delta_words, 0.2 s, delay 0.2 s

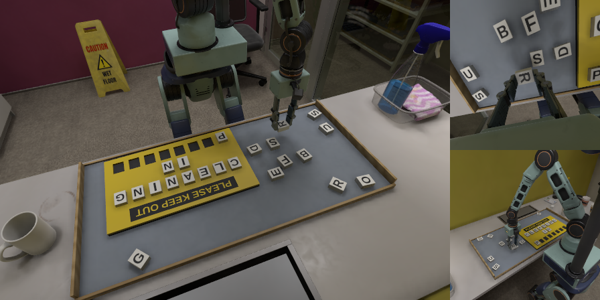R 171 564 628, 1 100 0, -93 1 -35, 41. Base. Camera 1400, -3 74 67, 100 4 0

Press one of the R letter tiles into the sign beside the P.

R left 104 up 2 near 13 ccw 37 close 11 B500500500
